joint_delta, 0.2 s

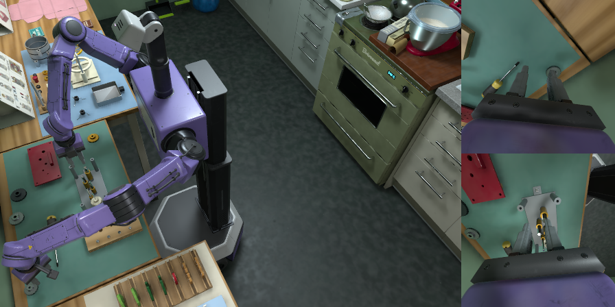R joints 138 16 50 111 -29 -70 -5, 418 -39 138, 0 1 -100, -100 0 0, 28. L joints 118 32 33 65 -21 -75 -29, 631 317 79, 5 -12 -99, 86 50 -2, 40. Torso joints 736. Base. Camera 289 988 1309, -28 -54 -79, -90 44 1

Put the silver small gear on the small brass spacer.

R532613440558466479451500 L388430531315550496517500 B500500500
